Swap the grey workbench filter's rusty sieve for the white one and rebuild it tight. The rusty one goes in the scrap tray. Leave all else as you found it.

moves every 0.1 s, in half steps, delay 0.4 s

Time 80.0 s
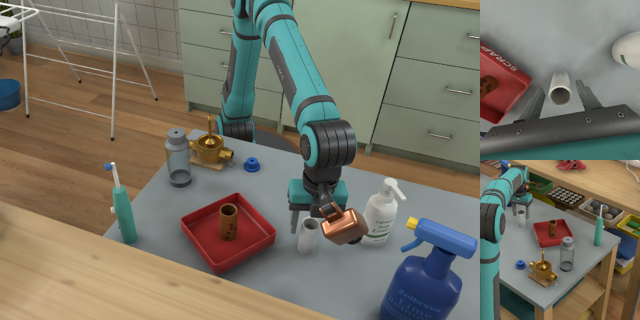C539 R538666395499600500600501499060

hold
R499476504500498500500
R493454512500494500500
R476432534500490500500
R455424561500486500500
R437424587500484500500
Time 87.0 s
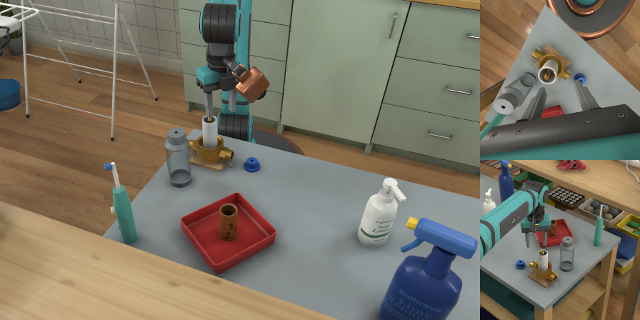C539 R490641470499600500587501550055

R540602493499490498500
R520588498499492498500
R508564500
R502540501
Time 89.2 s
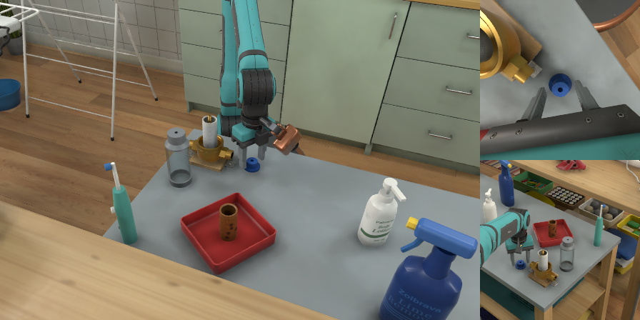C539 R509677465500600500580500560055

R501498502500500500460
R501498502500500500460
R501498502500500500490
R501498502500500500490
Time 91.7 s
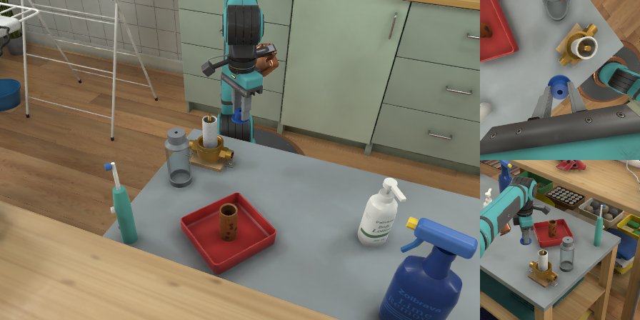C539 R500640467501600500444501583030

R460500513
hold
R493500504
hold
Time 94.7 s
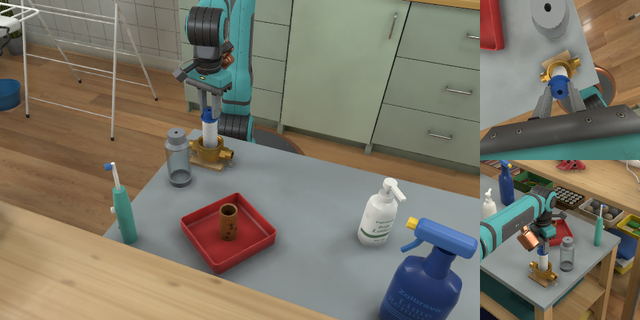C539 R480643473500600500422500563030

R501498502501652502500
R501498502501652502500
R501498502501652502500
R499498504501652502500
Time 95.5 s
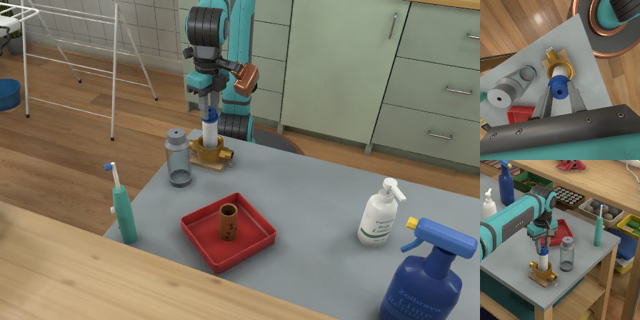C539 R480643473500600500568500574030

R501498504502652499500
R501498504502652499500
R501498504502652499500
R501498504502652499500
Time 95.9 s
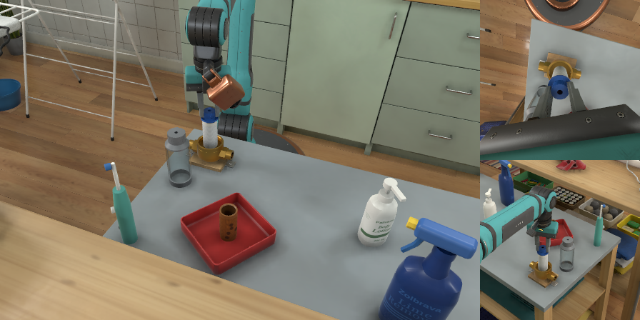C539 R480643473500600500600500500030

R501498504502652499500
R501498504502652499500
R503498503502652499500
R503498503502654499500
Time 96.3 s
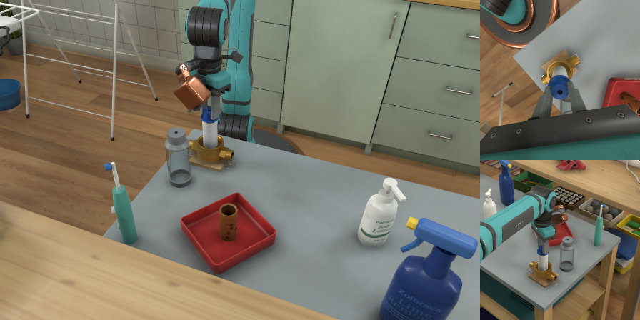C539 R480643473500600500568500426030

R503498503502654499500
R503498503499652498500
R502498501499652498500
R502498501499652498500
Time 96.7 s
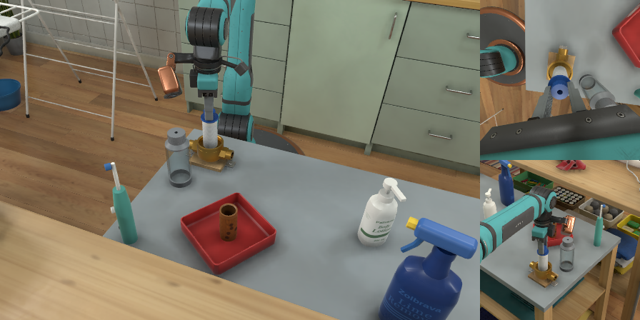C539 R480644473500600500492500400030

R502498501500646500511
R501498502500608500500
R501498502
hold
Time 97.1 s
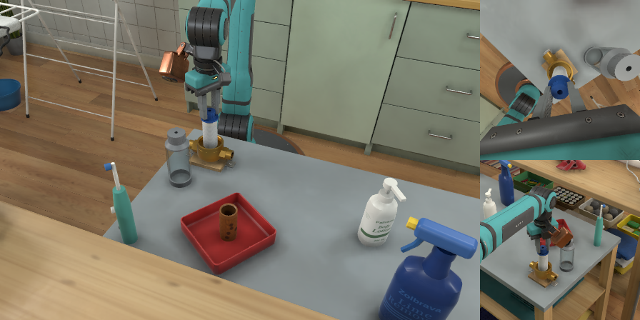C539 R480644473500600500421500439030

R501498502499500498500
R501498502499456498500
R501498502499410498500
R501498502500374500500
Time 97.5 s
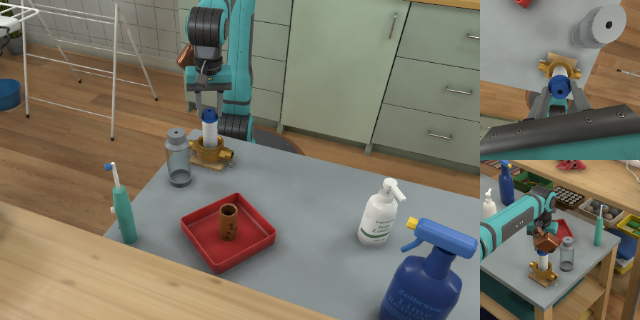C539 R480644473500600500401500490041

R501498502500356500500
R502498501500350500500
R502498501500348500500
R501498502498348501500
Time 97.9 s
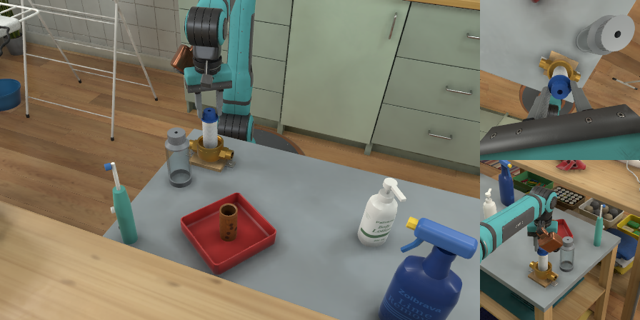C539 R480644473501600500404501473041

R501498502498348499500
R501498502498348499500
R501498502499348498500
R501498502500346500500
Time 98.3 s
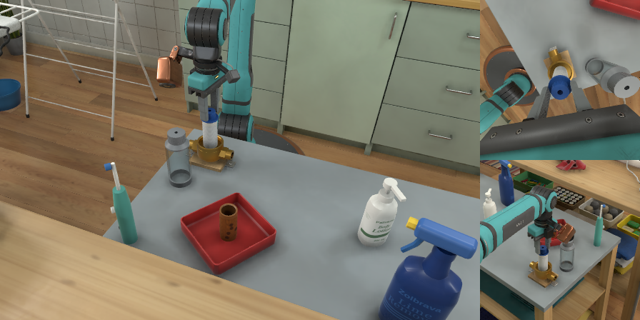C539 R480644473501600501460501408041

R501498502500346500500
R501498502498348501500
R501498502498348499500
R501498502499348498500
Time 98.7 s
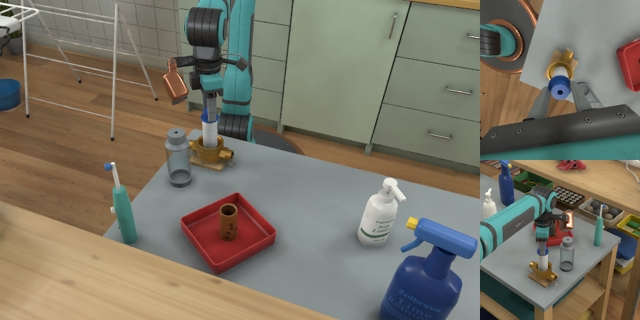C539 R480644473501600501541501409041

R501498502499348498500
R501498502500348500500
R501498502499348498500
R501498502500348500500
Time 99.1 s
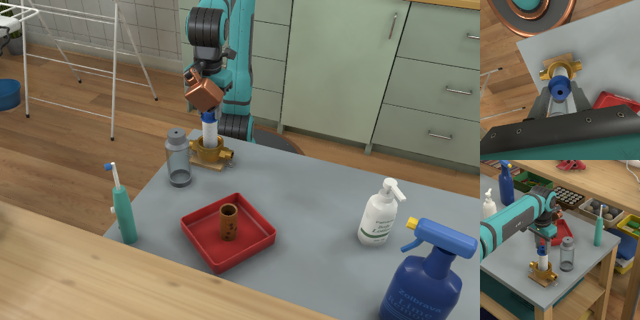C539 R480644473500600501591501459041

R501498502500348500500
R501498502500346500500
R501498502500346500500
R501498502502348499500
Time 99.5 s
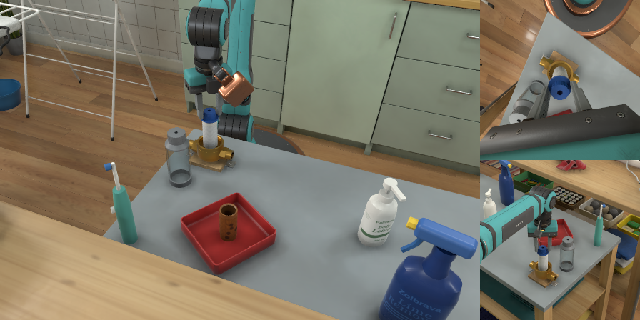C539 R480644473500600500588500548041

R502498501502348499500
R502498501502348499500
R502498501499348498500
R501498502499348498500
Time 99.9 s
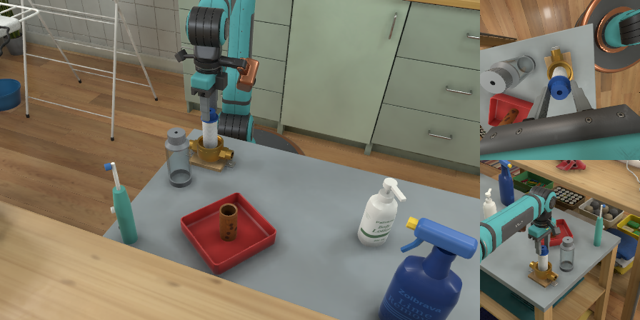C539 R480644473499600500533500594041

R501498502500354500460
R501498502500392500500
hold
hold
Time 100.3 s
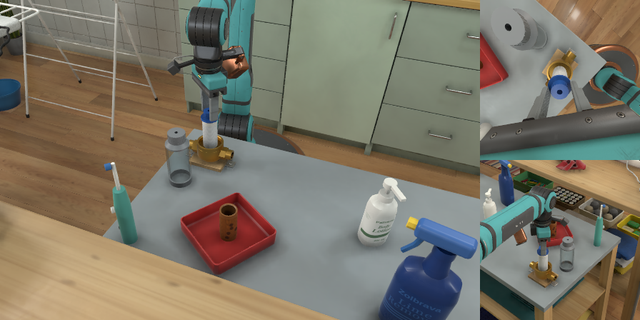C539 R480644473500600500445500583041

hold
hold
hold
hold
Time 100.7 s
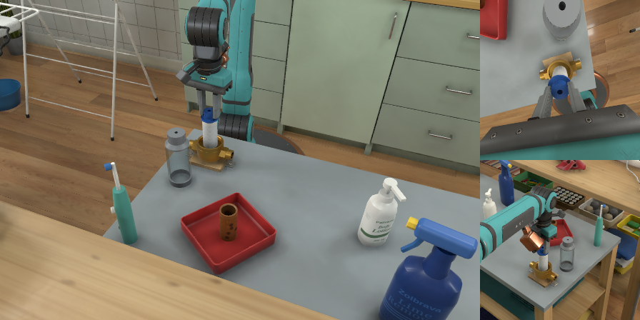C539 R480644473501600500410501543030

R501500502500546500500
R501500502500592500500
R501500502501630502500
R501500502501644502500
R501500502501650502500
R501500502501652502500
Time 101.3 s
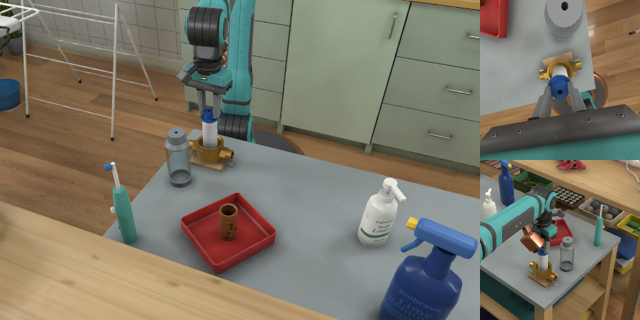C539 R480644473500600500410500543030

R499500502501652502500
R499500502502652501500
R499500502502652501500
R499500504502652501500
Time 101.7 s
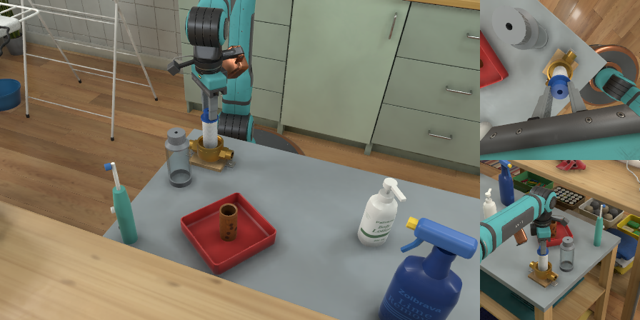C539 R480644473500600500461500592030

R499500504502652501500
R499500504502654499500
R501500504502654499500
R501500504502654499500
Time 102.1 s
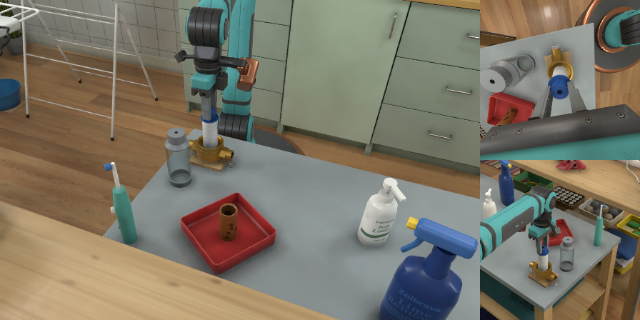C539 R480644473500600500542500591030

R501500504502652499500
R501500504502652499500
R501500504502652499500
R501500504502652499500
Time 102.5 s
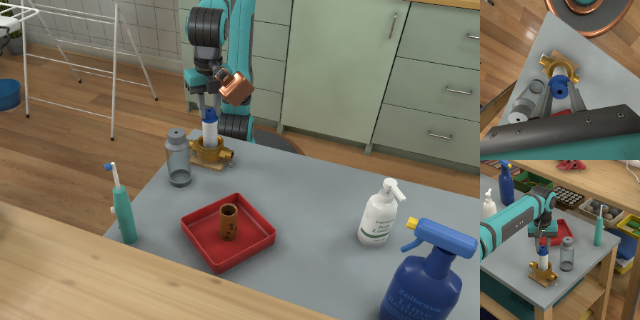C539 R480644473500600500591500540030

R501500504502652499500
R501500504502652499500
R503500503502654499500
R503500503500654500500
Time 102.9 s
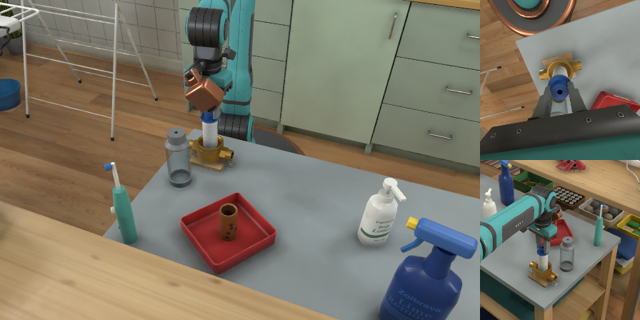C539 R480644473500600500587500451030

R503500503500654500500
R503500503500652500500
R503500503500652500500
R502500501500652500500
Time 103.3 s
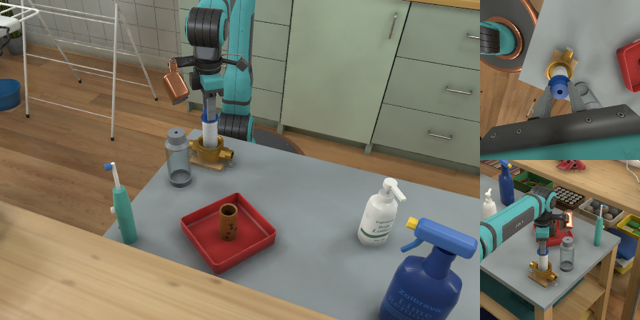C539 R480644473500600500533500406030

R502500501500652500500
R502500501500646500511
R502500501500606500500
R501500502500562500500
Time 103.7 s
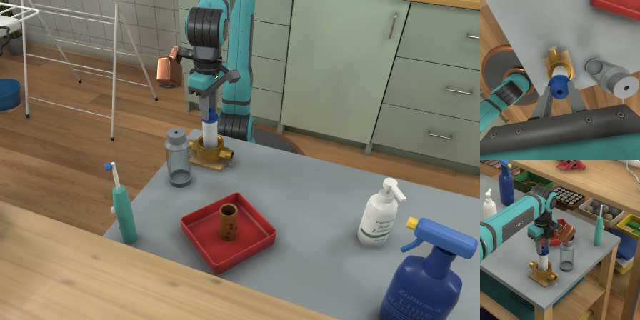C539 R480644473500600500452500412030

R501498502
R501498502500502500500
R501498502500456500500
R501498502500410500500
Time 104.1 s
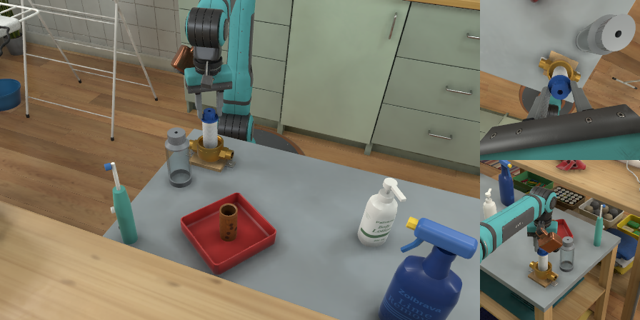C539 R480644473500600500402500480041

R501498502499372498500
R501498502499356498500
R501498502500350500500
R501498502498348501500
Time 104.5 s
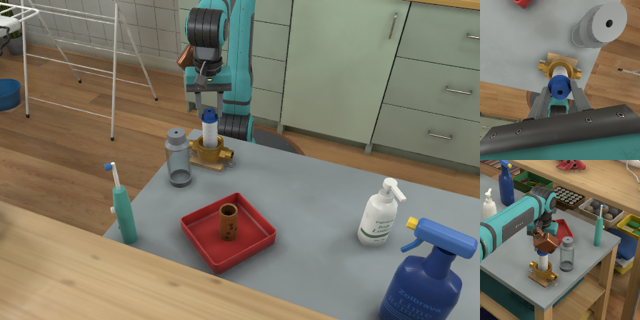C539 R480644473500600500401500486041

R501496502498348501500
R501496502498348499500
R501498502500348500500
R501498502500348500500
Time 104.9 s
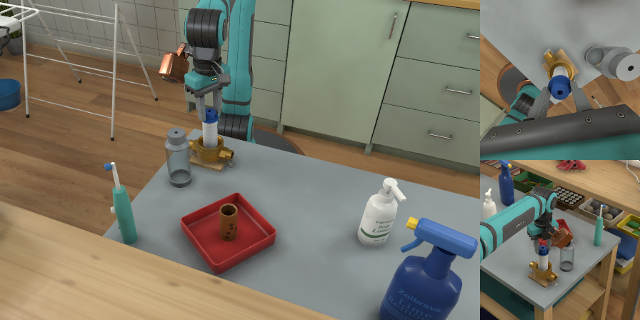C539 R480644473501600501434501425041

R502498501500348500500
R502498501499348498500
R501498502499348498500
R501498502499348498500
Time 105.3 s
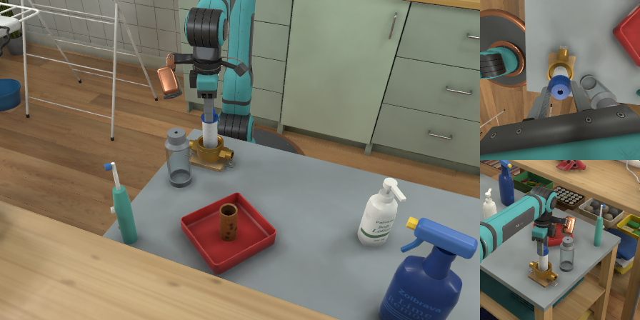C539 R480644473501600501511501401041

R501498502499346498500
R501498502499346498500
R501498502499348498500
R501498502499348498500
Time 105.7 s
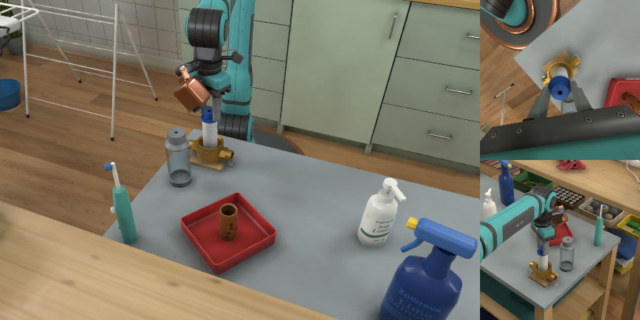C539 R480644473500600501574501433041

R501498502499348498500
R501498502499348498500
R501498502500348500500
R501498502500348500500
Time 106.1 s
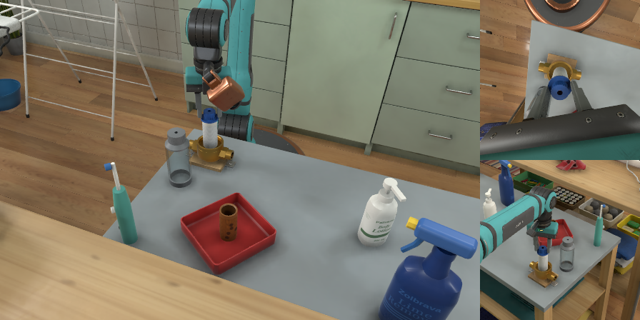C539 R480644473500600501598500520041

R501498502500348500500
R501498502499348498500
R501498502499348498500
R501498502500346500500
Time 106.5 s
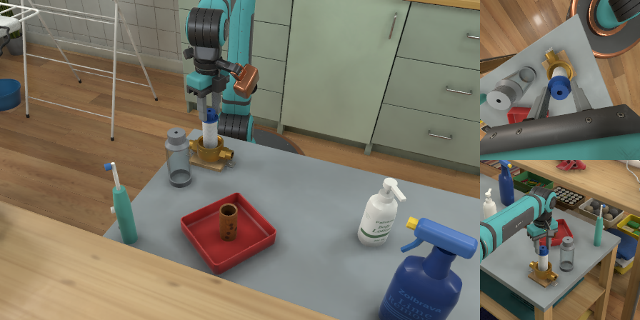C539 R480644473500600501561500579041

R502498499500346500500
R502498499500354500460
R502498499500394500500
R501498502500438500500
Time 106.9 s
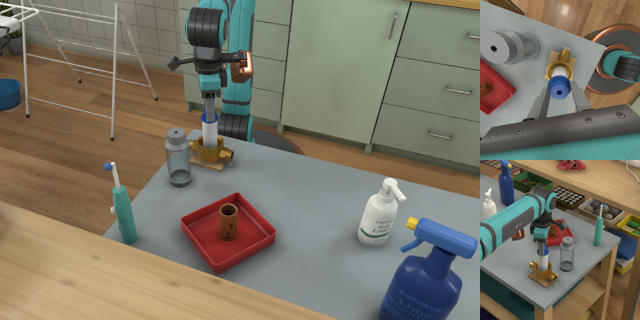C539 R480644473500600500483500599041

hold
hold
hold
hold
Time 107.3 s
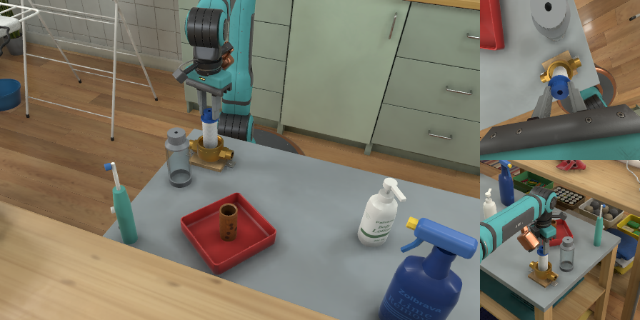C539 R480644473501600500413500549030

hold
R501498502500546500500
R501498502500592500500
R501498502501630502500
R501498502501646502500
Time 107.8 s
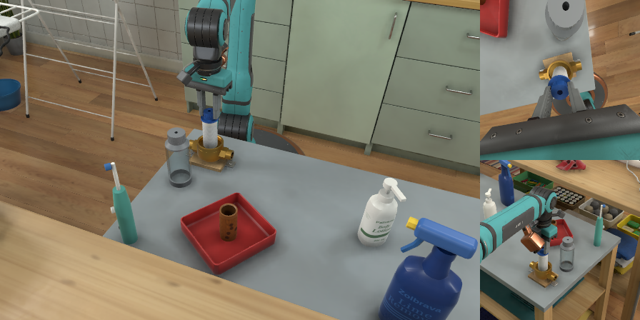C539 R480644473500600500408500539030

R501498502501650502500
R501498502501652502500
R501498502501652502500
R501498502501652502500
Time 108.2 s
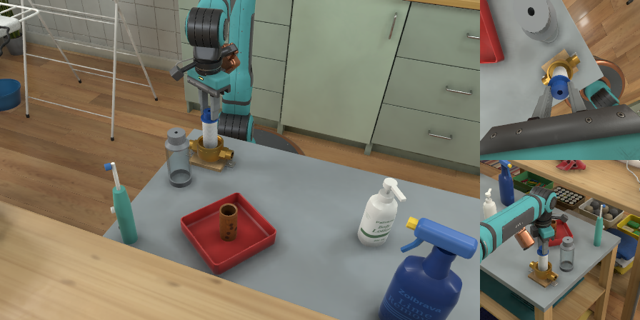C539 R480644473500600500435500576030

R501498502502652501500
R501498504502652501500
R501498504502654499500
R501498504502654499500
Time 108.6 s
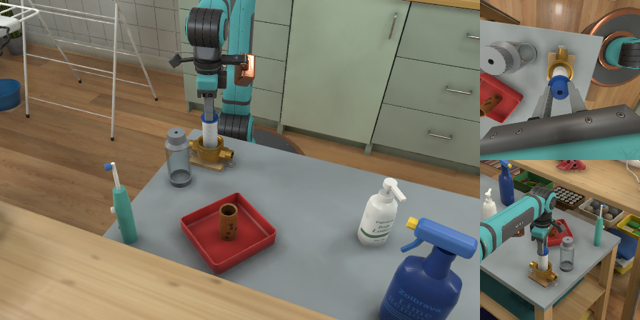C539 R480644473500600500512500599030

R501498504502654499500
R501498504502652499500
R501498504502652499500
R501498504502652499500
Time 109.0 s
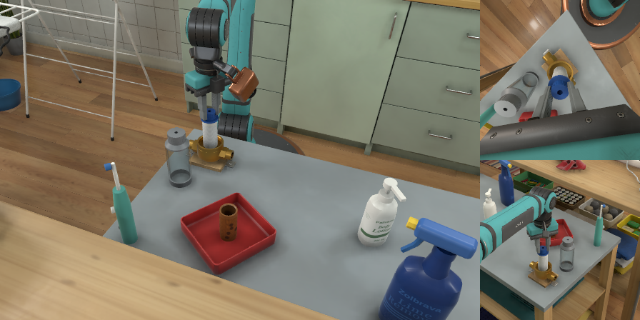C539 R480644473500600500575500567030

R501498504502652499500
R501498504502652499500
R501500504502654499500
R501500504502654499500
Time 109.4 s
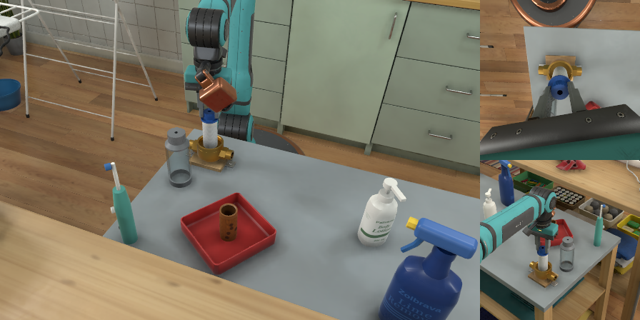C539 R480644473500600500599500490030

R501500504502654499500
R501500504500652500500
R501500504500652500500
R501500504500652500500
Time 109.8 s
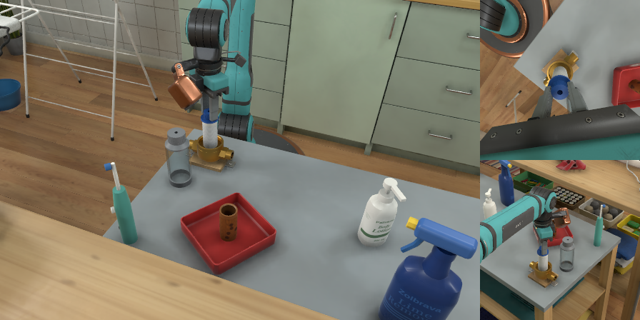C539 R480644473500600500551500414030

R501500502500652500500
R501500502500652500500
R501500502500654500500
R501500502500646500511
